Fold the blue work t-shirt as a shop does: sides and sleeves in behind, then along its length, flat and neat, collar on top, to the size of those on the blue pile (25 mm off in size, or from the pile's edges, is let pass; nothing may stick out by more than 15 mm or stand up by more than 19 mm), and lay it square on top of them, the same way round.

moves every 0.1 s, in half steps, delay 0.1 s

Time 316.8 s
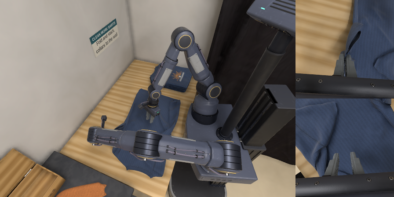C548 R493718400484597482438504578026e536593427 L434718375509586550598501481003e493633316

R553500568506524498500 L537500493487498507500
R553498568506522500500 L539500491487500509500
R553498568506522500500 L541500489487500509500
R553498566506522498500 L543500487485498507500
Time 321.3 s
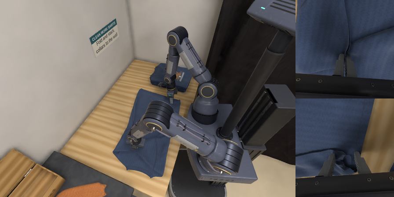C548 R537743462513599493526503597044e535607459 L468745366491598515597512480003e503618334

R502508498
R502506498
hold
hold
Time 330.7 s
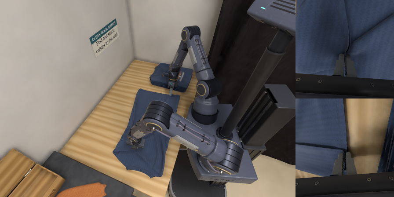C548 R535744479488593464530538588005e558615481 L468745366491598515597512480003e503618334

hold
R504490502
R507474509
R507460515
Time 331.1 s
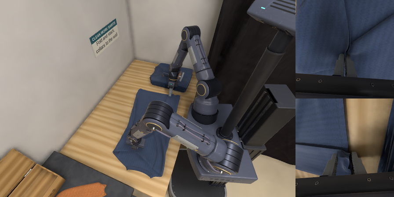C548 R535744479488593464530538588032e558615481 L468745366491598515597512480003e503618334

R505458512500502500500
R499462508502506498500
R494466506504514496500
R486470503506520494500
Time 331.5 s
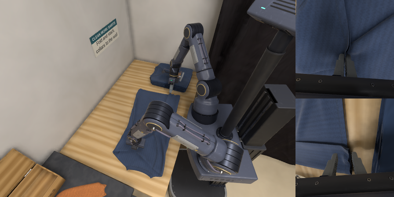C548 R535736482487593465531537588032e561609477 L468745366491598515597512480003e503618334

R478472504508524495500
R470474504508524495500
R464476503510526495500
R458478503511528493500
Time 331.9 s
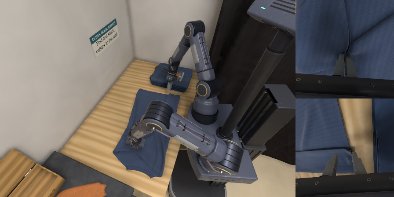C548 R531730483486595473546531583032e560604471 L468745366491598515597512480003e503618334

R452480504511530493500
R449484506511532493500
R451490508511532493500
R451494506506534494500
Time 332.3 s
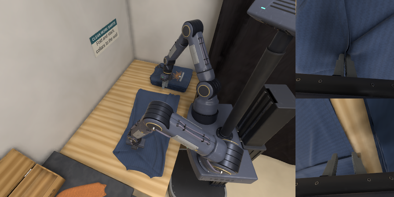C548 R521726484486598483565522573032e555601465 L468745366491598515597512480003e503618335

R449494508504536494500
R447494508502536494500
R445494508502536496500
R445496510502536496500
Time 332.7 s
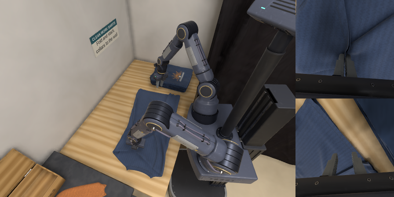C548 R510725486488599490582516555032e547601461 L468745366491598515597512480003e503618335

R445496510502536494500
R445496510502536494500
R445496510502536496500
R449496510502536496500
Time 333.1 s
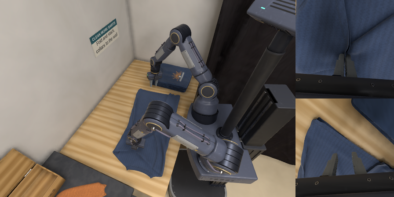C548 R498725488489599494594512532032e537604457 L468745366491598515597512480003e503618335

R453498510502534496500
R453498508502532496500
R457502507502530498500
R459504507502530500500
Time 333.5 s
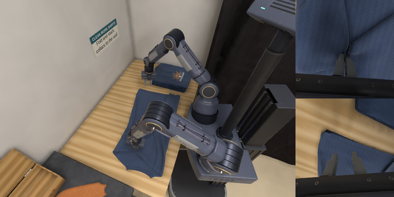C548 R487725491492600498599509508032e528608453 L468745366491598515597512480003e503618335

R463506507502528500500
R465508507502526498500
R469508506500524498500
R474508504500522500500
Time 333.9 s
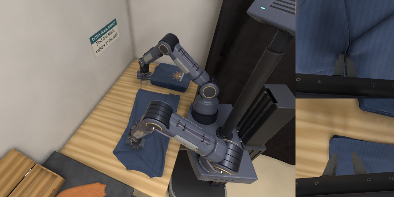C548 R479726493492600501599508487032e522613450 L468745366491598515597512480003e503618335

R476508504502520500500
R478508502502518500500
R482506503502516500500
R490504503500510500500
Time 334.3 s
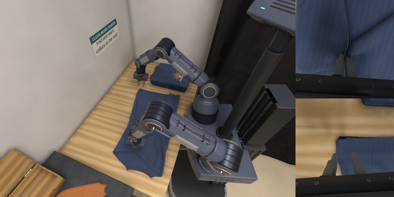C548 R473729494493600502596507473032e517618448 L468745366491598515597512480003e503618335

R496500500500504500500
hold
hold
hold
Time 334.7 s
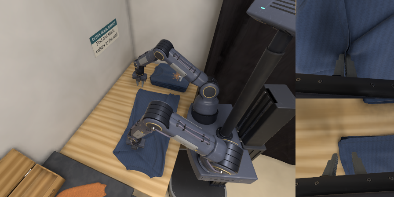C548 R472729494494600503595507468032e516620448 L468745366491598515597512480003e503618335

R500502500500500500504
R498508502498500498500
R496518504498500494500
R496524506497500492500
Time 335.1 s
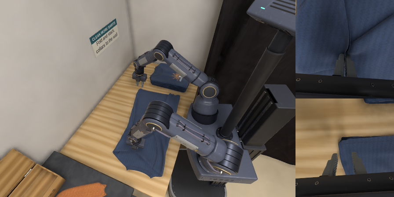C548 R471731495495600502595505468036e515621448 L468745366491598515597512480003e503618335

R496528506497500490500
R498532506497500490500
R500534502497500492500
R500534500496500494500
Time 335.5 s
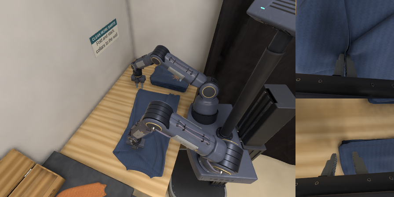C548 R470737496502600499595498468036e511629450 L468745366491598515597512480003e503618335

R502532498
R502528498
R502520498500500500500
R502514498
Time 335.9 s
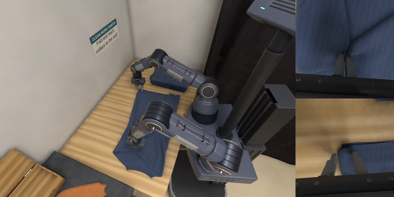C548 R470744496505600498595495468036e509636451 L468745366491598515597512480003e503618335

R502510498
R500506498
R500506498
R500504498
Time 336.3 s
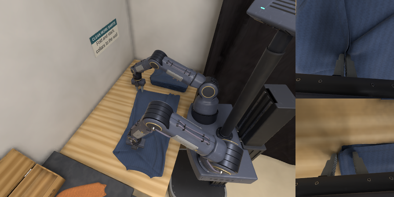C548 R470746496505600498595495468036e508638452 L468745366491598515597512480003e503618335

R502502498
hold
hold
R502502498500500500497
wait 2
R502502498500500500497
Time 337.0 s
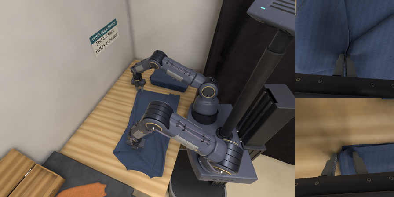C548 R470747496505600498595495468036e508639452 L468745366491598515597512480003e503618335

hold
R502502498500500500497
hold
R502502498500500500497
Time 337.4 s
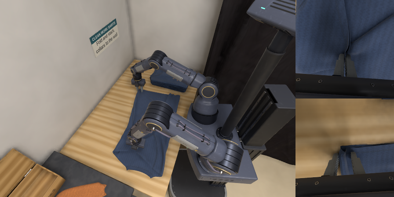C548 R470747496505600498595494468028e508639452 L468745366491598515597512480003e503618335

hold
R502502498502500502497
hold
R500502498500500500497
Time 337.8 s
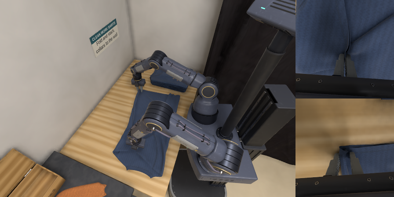C548 R470747496505600498595495468023e508639452 L468745366491598515597512480003e503618335

hold
R500502498500500500497
hold
R502502498500500502497
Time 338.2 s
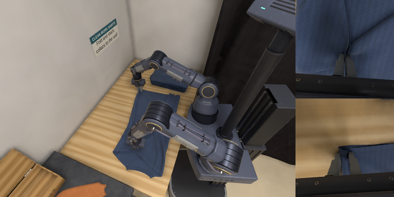C548 R470747496505600498595494468018e508639452 L468745366491598515597512480003e503618335

hold
R502502498500500500497
hold
R502502498500500500497
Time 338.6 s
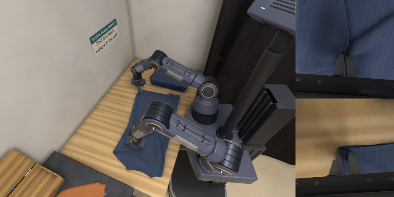C548 R470747496505600498595494468014e508639452 L468745366491598515597512480003e503618335

hold
R502502498502500502497
hold
R502504498500500500500
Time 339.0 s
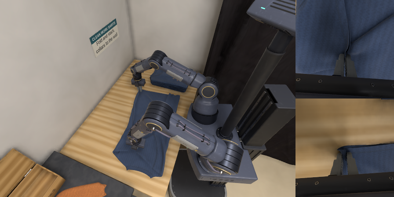C548 R470747496505600498595495468010e508638452 L468745366491598515597512480003e503618335

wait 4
R502502498500500500495
R502502498500500500495
R502498498502500502495 L500496500
R502494496 L502490498
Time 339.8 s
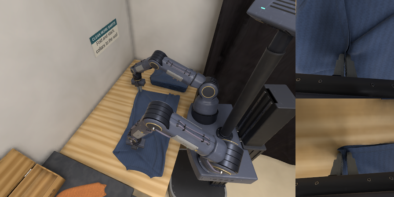C548 R470747496505600498595494468010e508639452 L468745366491598515597512480003e503618335

R504488496502500504500 L502484498
R504482498502500504500 L502478498500500502500
R506476498502500506500 L502472500
R508474497504500506500 L502468500
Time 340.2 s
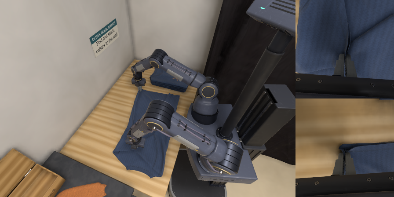C548 R470745496503600499595497468003e509635452 L468743366491598515597512480003e505616334

R508472497504500506500 L504466498498500502500
R510470495503500508500 L502464496
R514470495503500508500 L504462498500500502500
R517468493505500510500 L506456498500500504500
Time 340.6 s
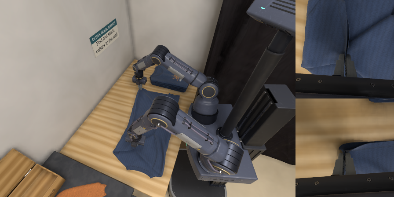C548 R472740496498600501595502468003e512629451 L469736366490598514597513480003e509611334

R521468492505500510500 L510452497498502504500
R527468490505500512500 L514448495498504504500
R531470488505500512500 L519448489498504504500
R533474487505500512500 L523450490498502506500
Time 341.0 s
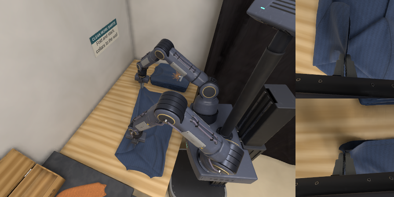C548 R476734494490599504594511468003e517619450 L470726365487598513596515478003e515604332

R533480487507500513500 L529462488498502506500
R535486489507500515500 L533472487497504508500
R535488487507500515500 L542480481495506510500
R537490489505500514500 L548486480495504510500
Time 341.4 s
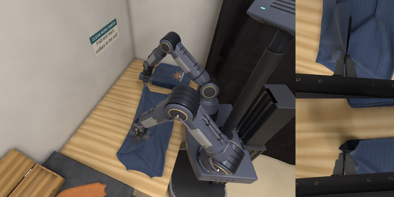C548 R482730492480598508593521469003e526610451 L476718363483598512595519476003e523597331

R535494487505500514500 L550494480497504510500
R535498489505500514500 L544504481499504508500
R533504487505500512500 L537520483500504506500
R533510489505500512500 L531534486500504506500
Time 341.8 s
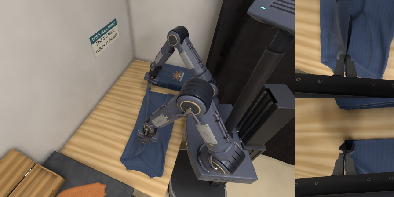C548 R490729490470595512590532470003e536605457 L485717360477597510593525472003e532592333

R531516488505500512500 L529540488502504506500
R529518490505500512500 L527540488502504506500
R525518490505500510500 L523538488
R523514492505500510500 L519532491502500504500
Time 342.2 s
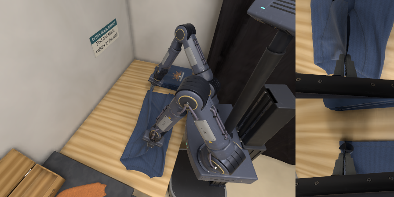C548 R496732488462591515587541471003e548606468 L491725357473596511591529470003e530595339

R519514491503500508500 L517528491
R517514493503500508500 L517526493502500502500
R513514491502500506500 L513522493502500502500
R513512493502500506500 L510518495
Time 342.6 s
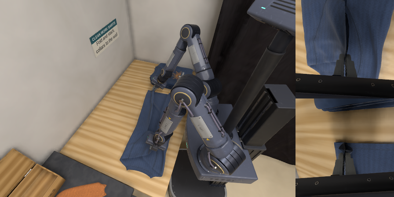C548 R499735487457589518584546472003e556611477 L494730356472595512590531470003e528599345

R508508495502500504500 L508514495500500502500
R506506496502500504500 L506512496500500502500
hold
hold
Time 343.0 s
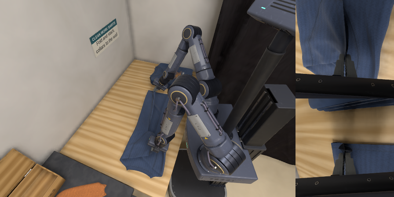C548 R501738486454587519582550473003e560615481 L496735356470595512590532470003e526602349

R502498496
hold
R502498498
hold
hold
L502500496
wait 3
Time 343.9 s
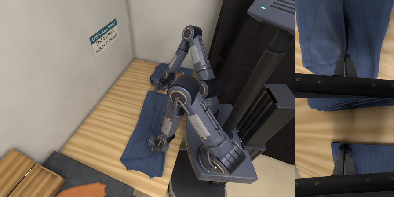C548 R501738486454586519582550473003e560616482 L496735355470595512590532470003e526602349

hold
R504502498 L502504498
R506506496 L502508496
R510512495 L504516496502500502500e485516509
R513514493 L506520496e483520513
R515516493 L506522496e485524517
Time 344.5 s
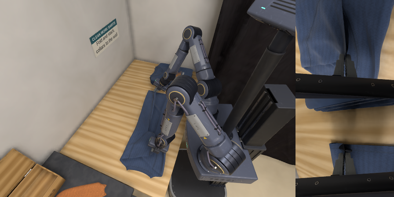C548 R502739486453586519582550473003e561617483 L496737355470595513590533470003e524604350

R514516495 L506520496500500502500e488522519
R510514495 L504518496
R508510495 L504512496
L502506498
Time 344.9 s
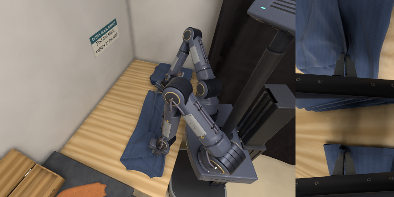C548 R505743485454586519582550473003e562621486 L497741355469594513590533471003e522608354

hold
hold
hold
R502498498500500500523 L502498498502500502523
hold
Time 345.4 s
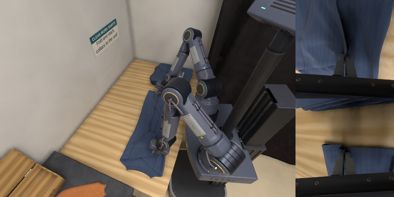C548 R505744485453586519582550473003e562621486 L497742355469594513589534471003e521609354

hold
hold
hold
hold
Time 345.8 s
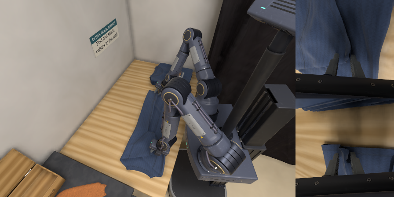C548 R505744485454586519582550473026e562621486 L497742355468594513589534471026e521609355

R506490496500500498500 L504492496500500498500
R517474493498500496500 L513476493498500496500
R523462488499498492500 L517462491498500496500
R523458488499496490500 L517456493498498496500
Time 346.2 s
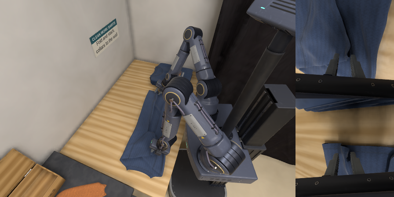C548 R507740484455588518583548473026e563618484 L499739354470595513590533471026e522607353

R519460489499490488500 L508456499498490494500
R515462491499482484500 L502456506501482490500
R511464491501478482500 L497456516503478490500
R507464491501476482500 L492456525503474488500
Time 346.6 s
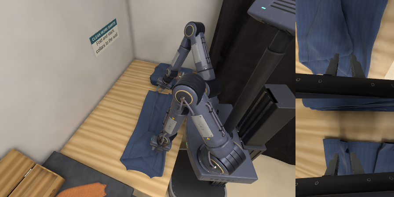C548 R511733482463592514590539481026e561607474 L500730355474596510594528478026e530598346

R507468489502474480500 L491458533503472488500
R507470489502472480500 L489460541503470488500
R507470489502470480500 L487464541503470488500
R509472489502470478500 L485470541503468488500
